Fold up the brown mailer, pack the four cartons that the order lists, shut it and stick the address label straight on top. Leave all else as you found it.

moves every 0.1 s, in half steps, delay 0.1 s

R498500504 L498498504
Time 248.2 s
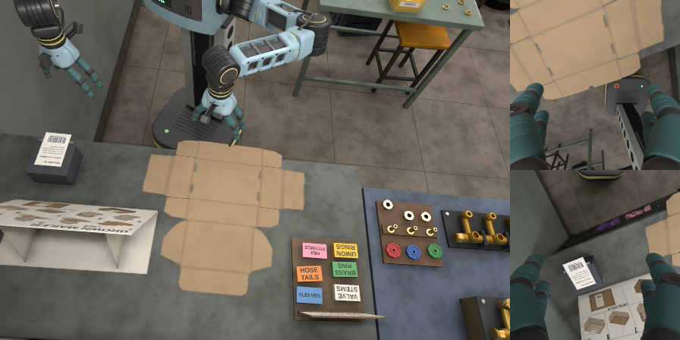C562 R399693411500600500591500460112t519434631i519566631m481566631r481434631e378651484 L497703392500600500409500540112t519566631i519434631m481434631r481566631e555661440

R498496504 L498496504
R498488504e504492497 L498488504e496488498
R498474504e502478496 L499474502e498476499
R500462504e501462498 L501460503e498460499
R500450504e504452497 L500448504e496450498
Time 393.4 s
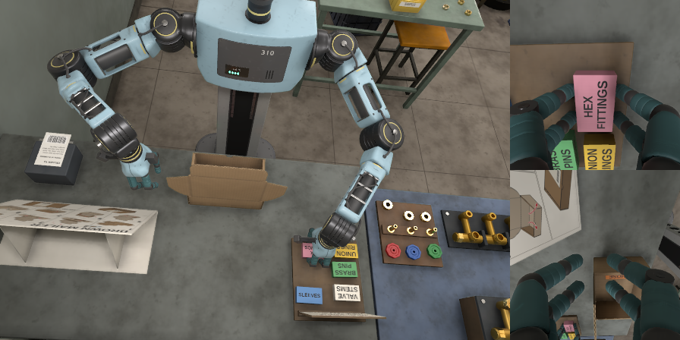C562 R453719354518598501503499600026t518479631i519521631m481521631r481479631e400688413 L576757318500600500504500600039t519527631i519472631m481472631r481528631e612697386

L500388522499502502500
L503374546499506502500
L508390577502516501500e556464531
L512422610504530500500e568472548
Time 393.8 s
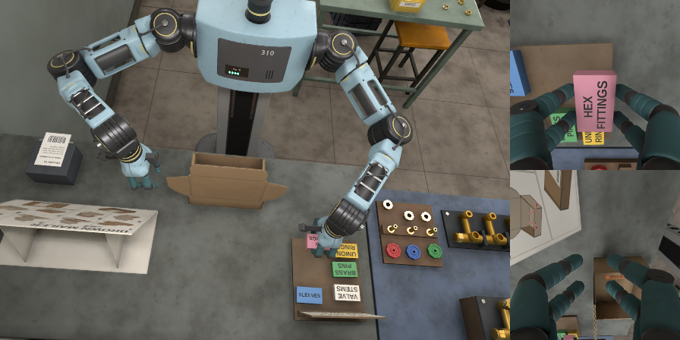C562 R453719354518598501503499600026t518479631i519521631m481521631r481479631e400688413 L576738324499600499507501600039t519527631i519472631m481472631r481528631e619691388

L515454631506542501500e574482564
L515476645506550501500e573488575
L515486649508554502500e569484579
L513490650508556502500e562478580
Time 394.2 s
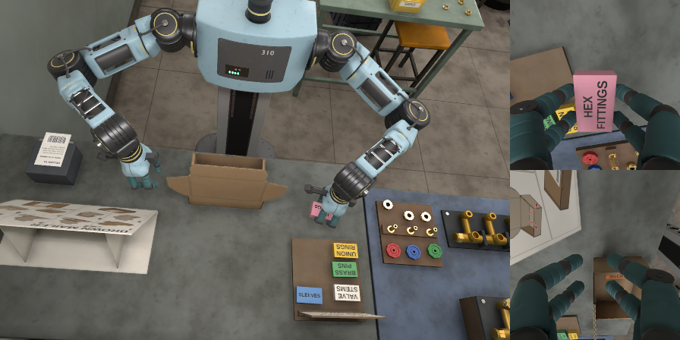C562 R453719354518598501503499600026t518479631i519521631m481521631r481479631e400688413 L579732350499600501537499593039t519527631i519472631m481472631r481528631e632688400

L501492647508558502500
L480494641508564502500
L446498618506568501500
L408500582504570500500
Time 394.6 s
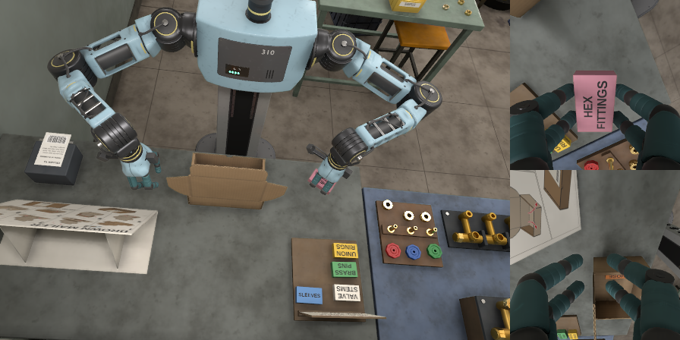C562 R453719355518598501503499600026t518479631i519521631m481521631r481479631e400688413 L574731372500600504568497573039t519527631i519472631m481472631r481528631e638685410

L377504545502568501500
L359504517501562503500
L352504500498558504500e389524385
L352504494496554503500e382504393
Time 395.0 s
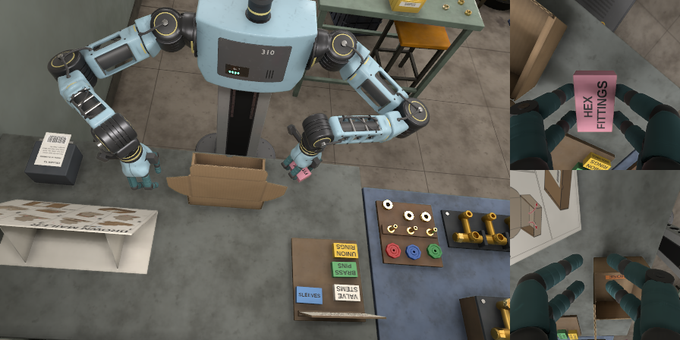C562 R453719354517598501503499600026t518479631i519521631m481521631r481479631e400688413 L550732374501600504590497544039t519527631i519472631m481472631r481528631e625692394

L352504494496554503500e375496405
L355504493496554503500
L353504492496554505500
L354504490496554505500
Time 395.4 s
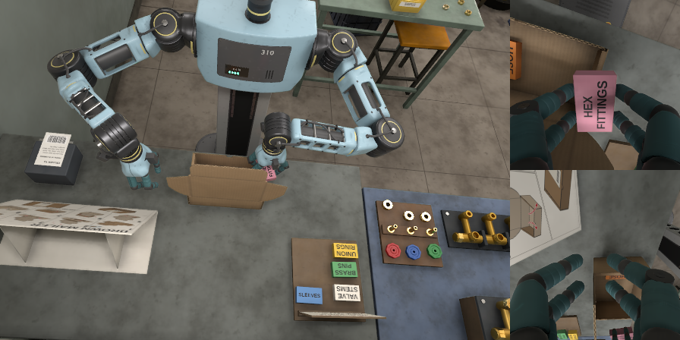C562 R453719354517598501503499600026t518479631i519521631m481521631r481479631e400688413 L525733373502600502599498514039t519527631i519472631m481472631r481528631e603692379

L379504493496544505500
L426502498496528505500
hold
hold
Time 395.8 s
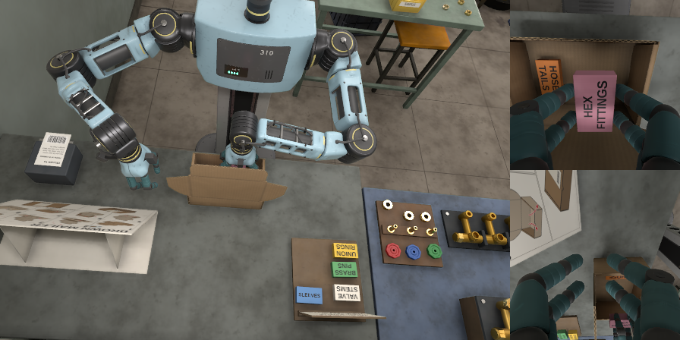C562 R452719354518598501503499600026t518479631i519521631m481521631r481479631e400688413 L513734372500600500600500497039t519527631i519472631m481472631r481528631e588691375

L502498501499500502500
hold
hold
L500532500
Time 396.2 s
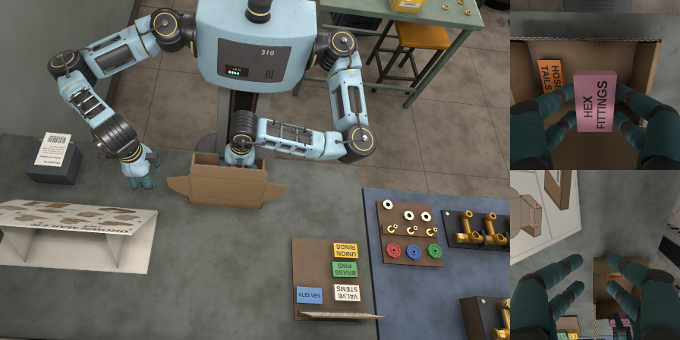C562 R453719354518598501503499600026t518479631i519521631m481521631r481479631e400688413 L513734372500600500600500498039t519527631i519472631m481472631r481528631e588691375

L503566499
L504590500
L504594500
L504588502
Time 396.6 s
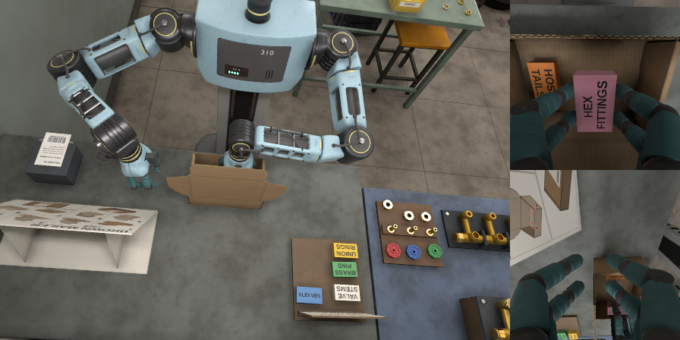C562 R453719354518598501503499600026t518479631i519521631m481521631r481479631e400688413 L513749371500600500600500498039t519527631i519472631m481472631r481528631e589697377

L502578501
L502560501
L502544501
L503526504
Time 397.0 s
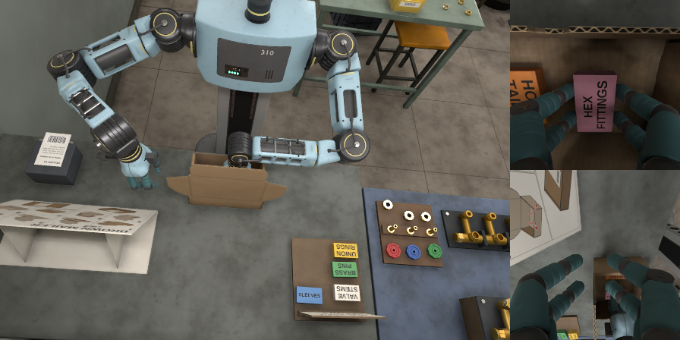C562 R453719354518598501503499600026t518479631i519521631m481521631r481479631e400688413 L513758371500600500600500498039t519527631i519472631m481472631r481528631e589702378

hold
hold
hold
L502498501
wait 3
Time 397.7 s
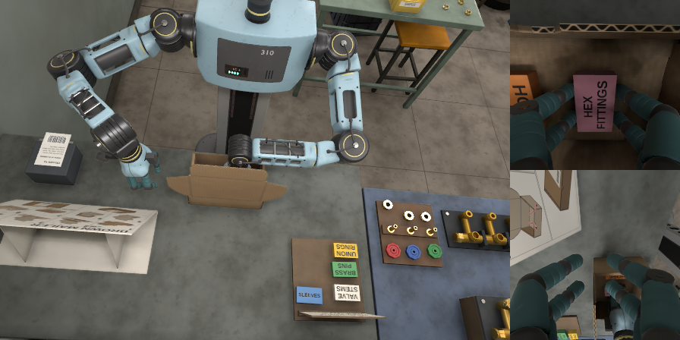C562 R453719354518598501503499600026t518479631i519521631m481521631r481479631e400688413 L513760371500600500600500498039t519527631i519472631m481472631r481528631e589702379

hold
L504498502
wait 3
Lt500495499i500509498m500508498r500492498
Lt500498500i500503500m500503500r500497500
Lt500501500i500499500m500499500r500501500
Lt500503500i500497500m500497500r500503500
Lt500505500i500495500m500495500r500505500
Lt500517500i500484500m500483500r500517500
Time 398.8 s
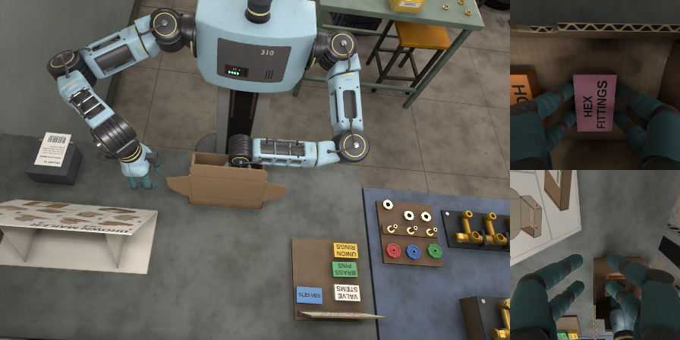C562 R453719354518598501503499600026t518479631i519521631m481521631r481479631e400688413 L513760371500600500600500498046t519531631i519469631m481469631r481531631e589702379

Lt500523500i500477500m500477500r500523500
Li500481500
hold
hold
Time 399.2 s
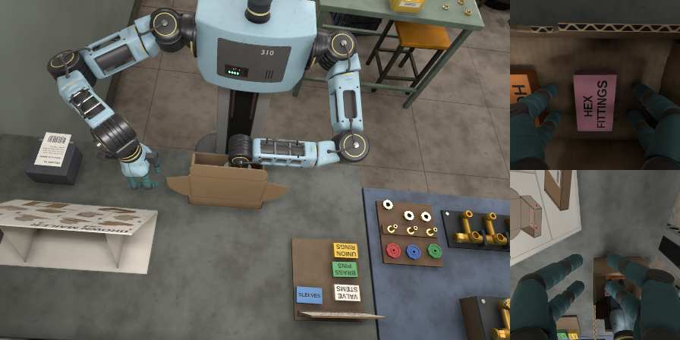C562 R453719354518598501503499600026t518479631i519521631m481521631r481479631e400688413 L513760371500600500600500498089t519553631i519448632m481448631r481552631e589702379

L501492503
L501450503e501474489
L503402504
L506368505
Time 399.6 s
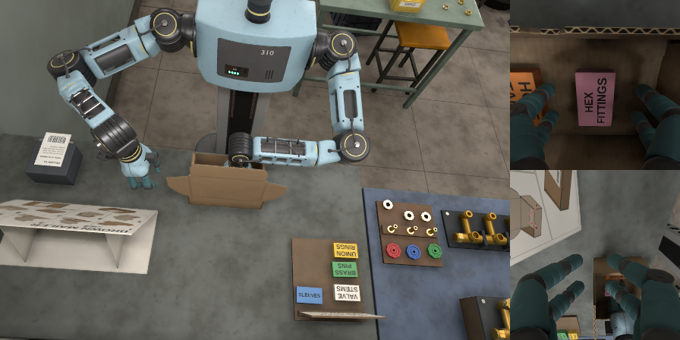C562 R453719354518598501503499600026t518479631i519521631m481521631r481479631e400688413 L513750371500600499600500498091t519554631i519446631m481446631r481553631e589699377

L518360509
L552384511e545438493
L591416513e582440508
L625454513e620456531
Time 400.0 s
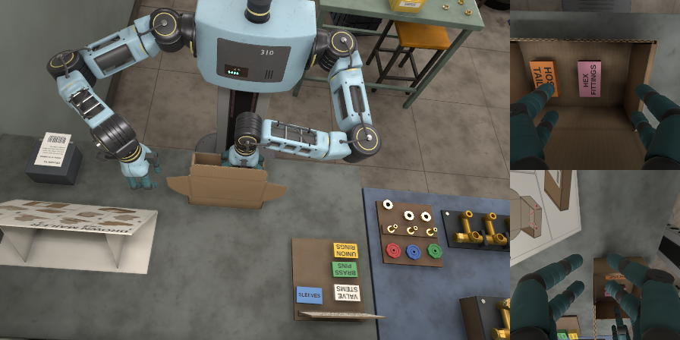C562 R452719354518598501503499600026t518479631i519521631m481521631r481479631e400688413 L522732373499600499600501498091t519554631i519446631m481446631r481553631e596689376

L644478513503500499500
L651494514
L652500515
L651502512
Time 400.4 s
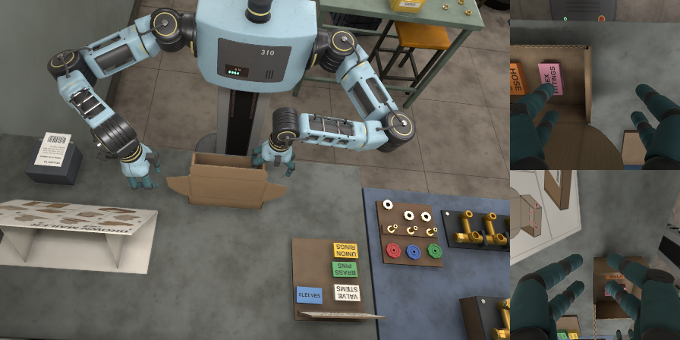C562 R453719354518598501503499600026t518479631i519521631m481521631r481479631e400688413 L544730374499600499600501498091t519554631i519446631m481446631r481553631e619686387

L650502507
L642504486499502497500
L629504457496502498500
L594504419492500498500
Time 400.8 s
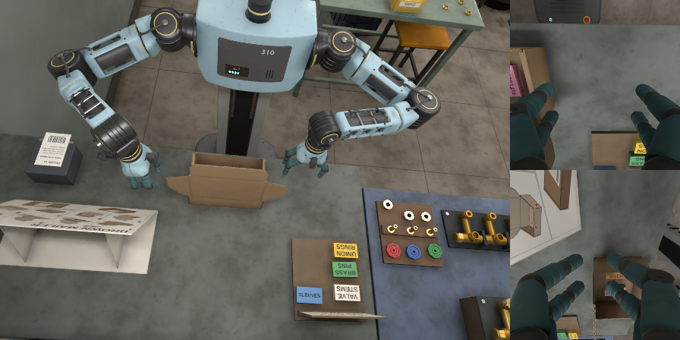C562 R453719355518598501503499600026t518479631i519521631m481521631r481479631e400688413 L568731372499600499600501497091t519554631i519446631m481446631r481553631e637682407

L559504386488500497500
L522504364486500498500
L502504357485500499500
L490504353482500500500
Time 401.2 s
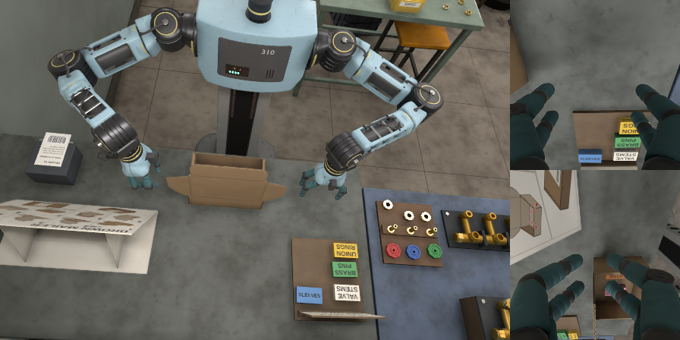C562 R453719354518598501503499600026t518479631i519521631m481521631r481479631e400688413 L575731351499600493600501497091t519554631i519446631m481446631r481553631e634683403

L487504354482500500500
L487504354480500499500
L487504354480500499500
L486504352480500499500e425500433
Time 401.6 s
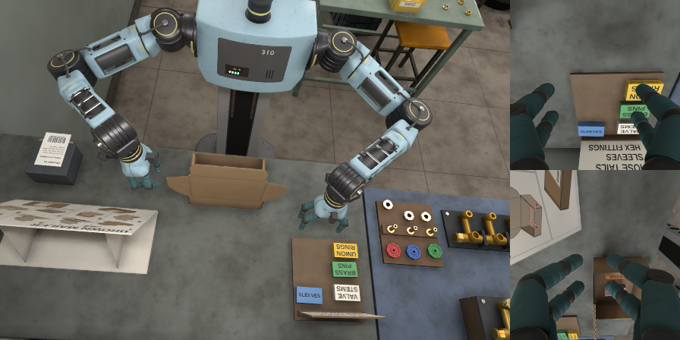C562 R453719354517598501503499600026t518479631i519521631m481521631r481479631e400688413 L572732323499599483600501497091t519554631i519446631m481446631r481553631e624685391

L486504352480500499500
L485508354480500499500
L487518359483500499500
L490550380485500499500
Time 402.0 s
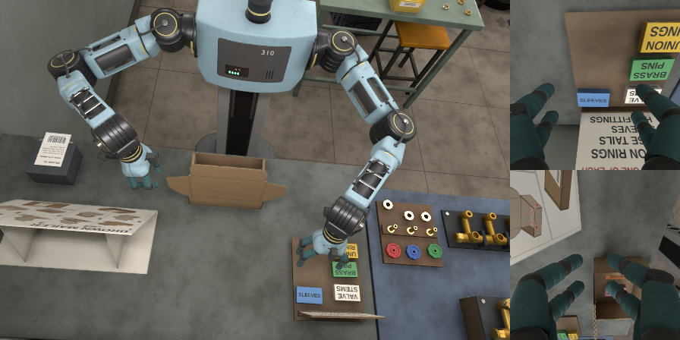C562 R453719354517598501503499600026t518479631i519521631m481521631r481479631e400688413 L570734297498597475600501497091t519554631i519446631m481446631r481553631e609685381

L494576406
L498568444
L501540474494500499500
L501514494
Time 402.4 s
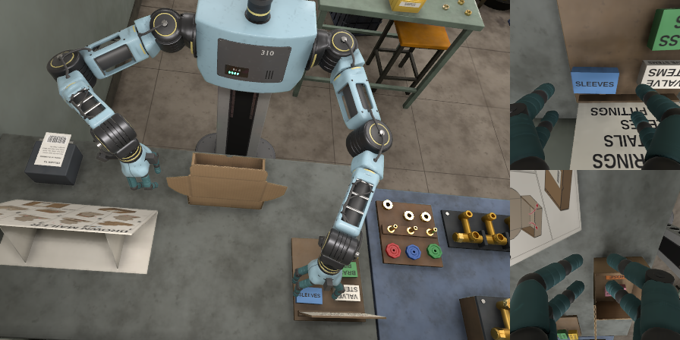C562 R453719354518598501503499600026t518479631i519521631m481521631r481479631e400688413 L569744288499596472600501497091t519554631i519446631m481446631r481553631e596688376

hold
hold
hold
hold
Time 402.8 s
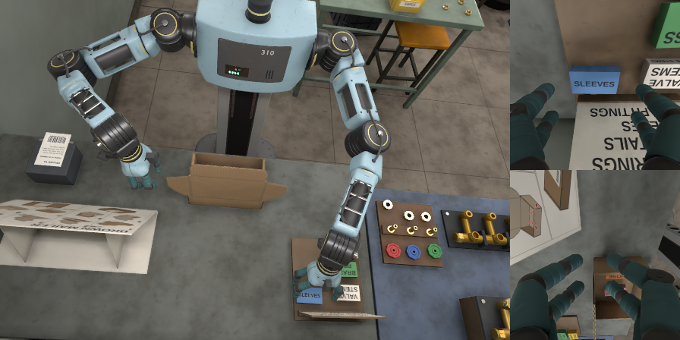C562 R453719354518598501503499600026t518479631i519521631m481521631r481479631e400688413 L569744287499596471600500496091t519554631i519446631m481446631r481553631e596688376

hold
L500500504
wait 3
L502516496
L502534492
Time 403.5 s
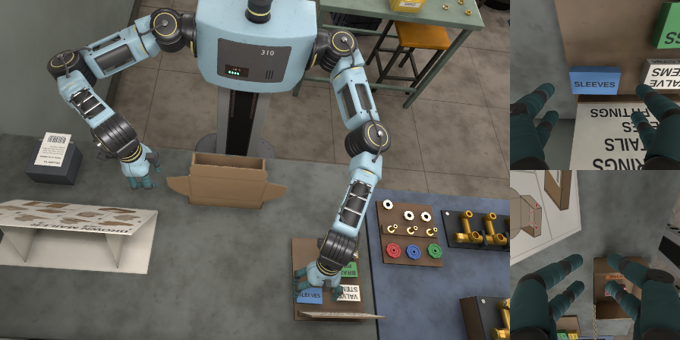C562 R453719354518598501503499600026t518479631i519521631m481521631r481479631e400688413 L569745287499596471600500497091t519554631i519446631m481446631r481553631e596688376

L502546490
L501546494
L501544498
L502542501
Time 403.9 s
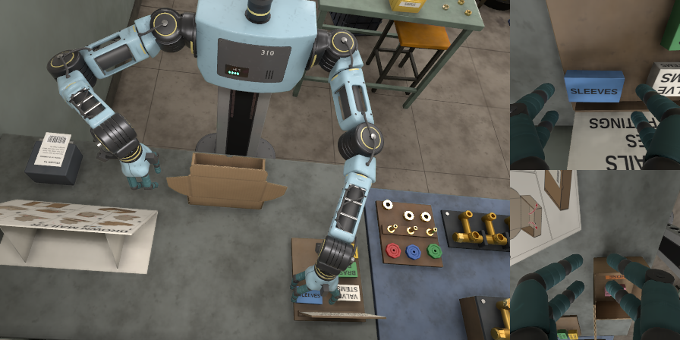C562 R453719354518598501503499600026t518479631i519521631m481521631r481479631e400688413 L569752285499596471600500496091t519554631i519446631m481446631r481553631e591691375

L503530504
hold
hold
hold
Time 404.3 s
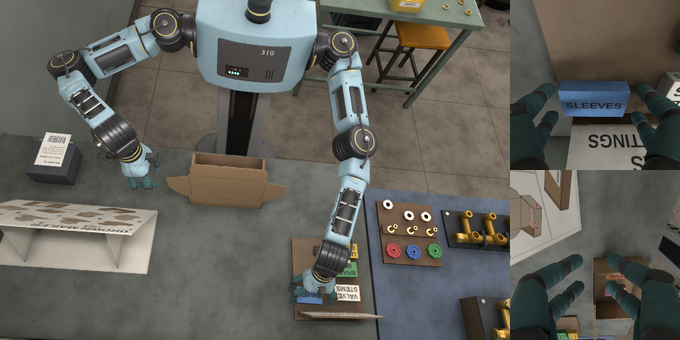C562 R453719354518598501503499600026t518479631i519521631m481521631r481479631e400688413 L569757285499596471600500496091t519554631i519446631m481446631r481553631e589693375

L501498503
hold
hold
hold
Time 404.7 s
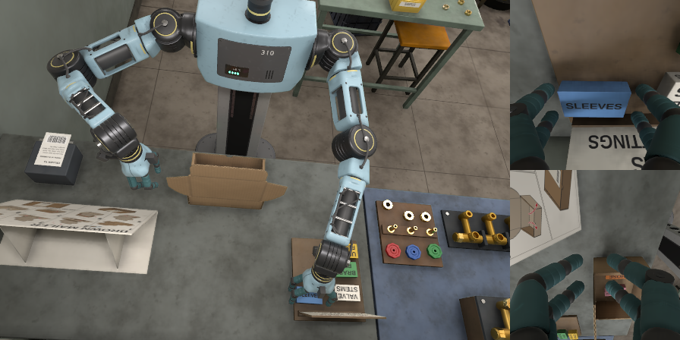C562 R453719354518598501503499600026t518479631i519521631m481521631r481479631e400688413 L569757285499596471600500497091t519554631i519446631m481446631r481553631e589693375

Lt500487500i500511500m500512500r500488500
hold
Lt500489500i500510500m500512500r500488500
Li500503499m500504500r500495500
Lt500498500i500501500r500498500
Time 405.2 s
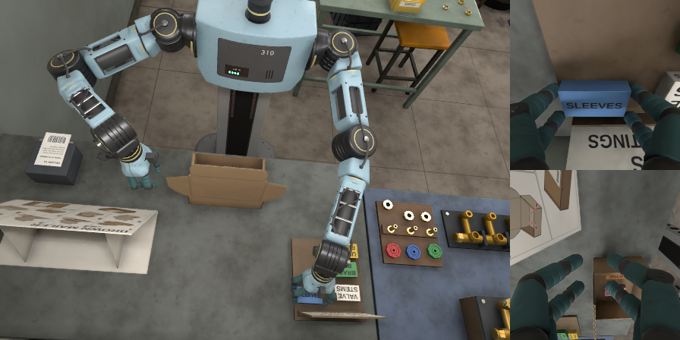C562 R453719354518598501503499600026t518479631i519521631m481521631r481479631e400688413 L569757285499596471600500497072t519543631i519455631m481455631r481544631e589692375

Lt500494500i500507500m500508500r500492500
Lt500490500i500513500m500514500r500487500
Lt500489500i500514500m500515500r500486500
L501472507
L502426510m500514499
L504388524500504500500m500515499r500487499e565458509
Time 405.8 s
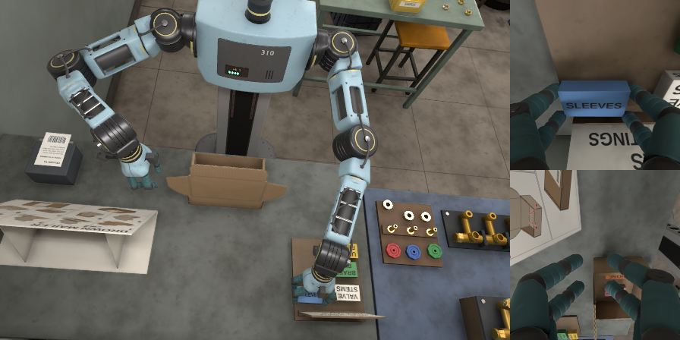C562 R453719354518598501503499600026t518479631i519521631m481521631r481479631e400688413 L569750286499596470600500496069t519542631i519456631m481456631r481542631e591691375

L509374551500506500500
L517394586502514501500
L526428617505522503500
L532460637508532502500
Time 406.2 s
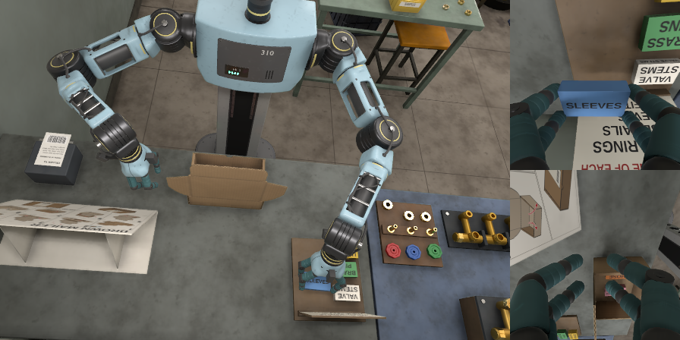C562 R453719354518598501503499600026t518479631i519521631m481521631r481479631e400688413 L571735297497595470599500490069t519542631i519456631m481456631r481542631e610686381

L537480646508536502500
L538490649510538502500e606492590
L537494650510538502500
L537496650510538502500
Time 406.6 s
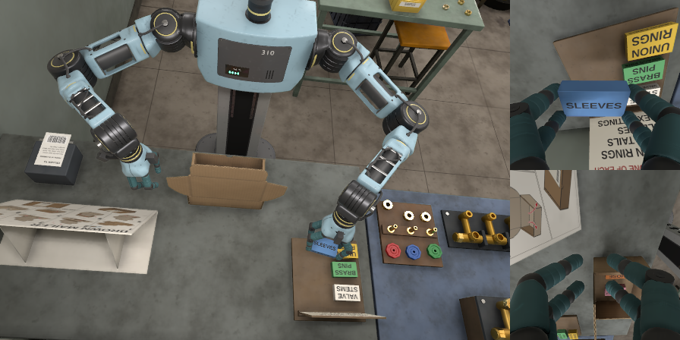C562 R453719354518598501503499600026t518479631i519521631m481521631r481479631e400688413 L578732324489596476594502467069t519542631i519456631m481456631r481542631e629685396

L537496650510538502500
L537496650510538502500
L537494650510538502500
L532496651510540502500
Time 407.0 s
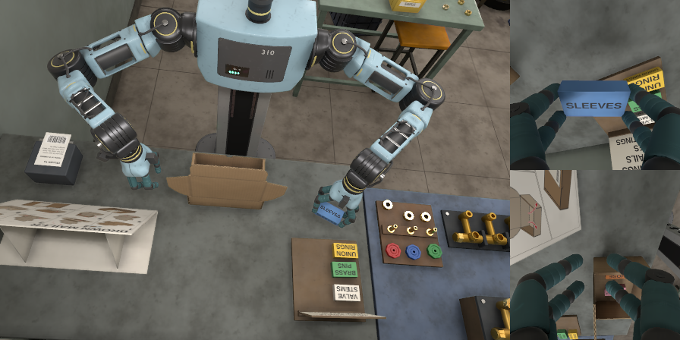C562 R453719354518598501503499600026t518479631i519521631m481521631r481479631e400688413 L583732346484597482586504449069t519542631i519456631m481456631r481542631e641681415

L530496651510542502500
L504496641507546503500
L463498624507550503500
L417500591503552504500
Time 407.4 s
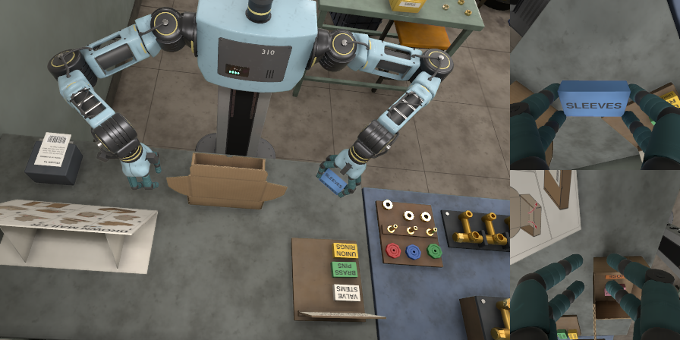C562 R453719355518598501503499600026t518479631i519521631m481521631r481479631e400688413 L584731370479597489570507429069t519542631i519456631m481456631r481542631e646674434

L382502552501550503500
L362504521498546504500e469550379
L351504502496542505500e450556354
L350502495494538504500
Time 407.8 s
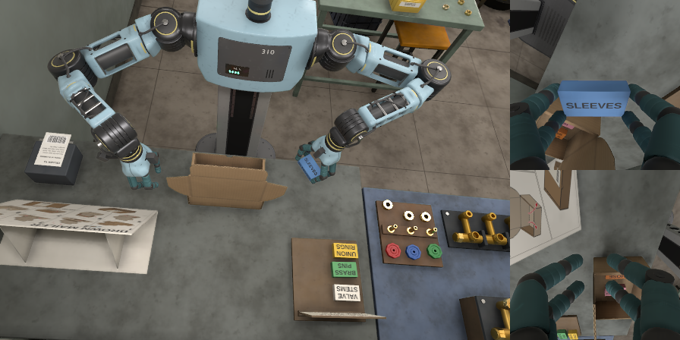C562 R453719354517598501503499600026t518479631i519521631m481521631r481479631e400688413 L560732376476597495546507411069t519542631i519456631m481456631r481542631e642681418

L350502495494538504500
L348502494494538504500
L348502494493538506500
L349504492491538505500
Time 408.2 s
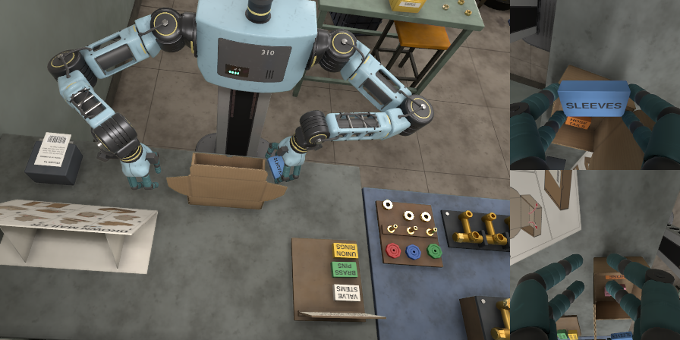C562 R453719354517598501503499600026t518479631i519521631m481521631r481479631e400688413 L534733374474596498525505403069t519542631i519456631m481456631r481542631e625689394

L349504492491536505500
L349504492491536505500e362512421
L349502492493538506500e362504437
L376502494494532504500
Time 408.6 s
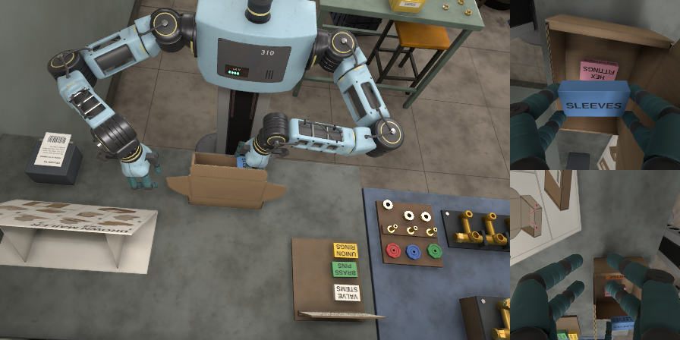C562 R453719354517598501503499600026t518479631i519521631m481521631r481479631e400688413 L508733373472596500503501400069t519542631i519456631m481456631r481542631e602692379

L426500498
L469500501
hold
hold
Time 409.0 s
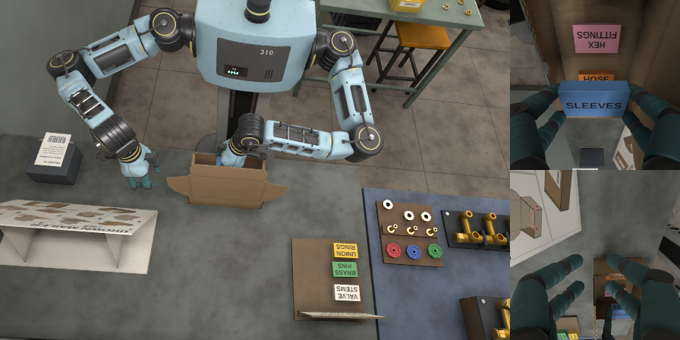C562 R453719354518598501503499600026t518479631i519521631m481521631r481479631e400688413 L502734372471596501497500400069t519542631i519456631m481456631r481542631e593692376

hold
hold
hold
hold
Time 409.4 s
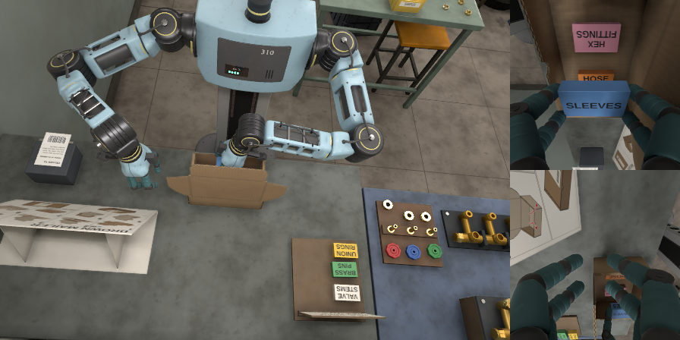C562 R453719354518598501503499600026t518479631i519521631m481521631r481479631e400688413 L502734372471596500498500400069t519542631i519456631m481456631r481542631e593692376

L504498500
hold
hold
hold
L502532501
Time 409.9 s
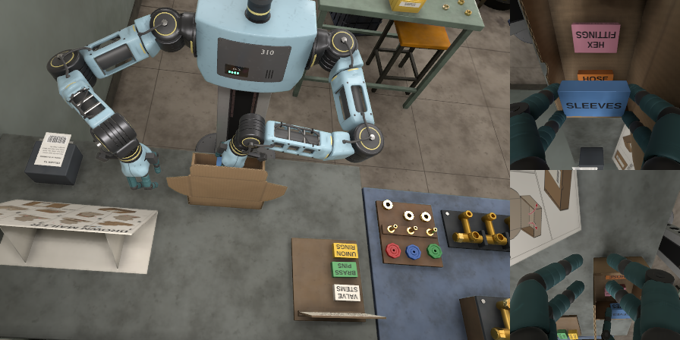C562 R453719354518598501503499600026t518479631i519521631m481521631r481479631e400688413 L502734372471596500498500400069t519542631i519456631m481456631r481542631e594692376

L501564498
L503588499
L502594501
L504588502
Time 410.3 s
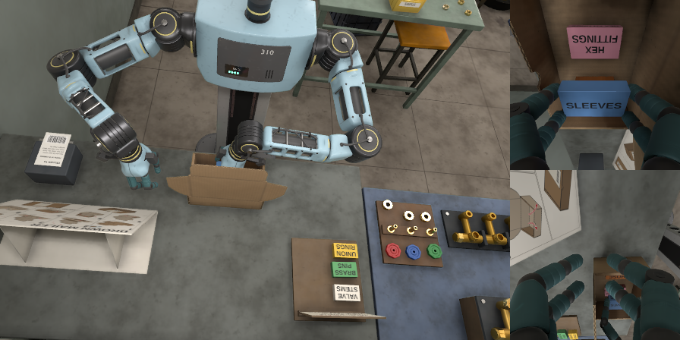C562 R453719354518598501503499600026t518479631i519521631m481521631r481479631e400688413 L502746371471596501498500400069t519542631i519456631m481456631r481542631e594697378

L503576504
L504558502
L501544503
L504528502
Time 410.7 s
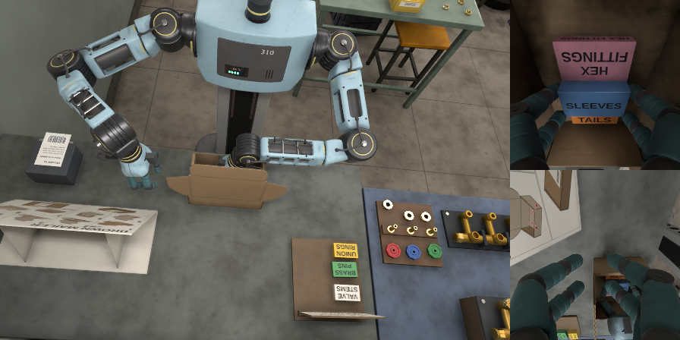C562 R453719355518598501503499600026t518479631i519521631m481521631r481479631e400688413 L502757372471596500497499400069t519542631i519456631m481456631r481542631e594702380

L504520502
hold
R504498502
hold
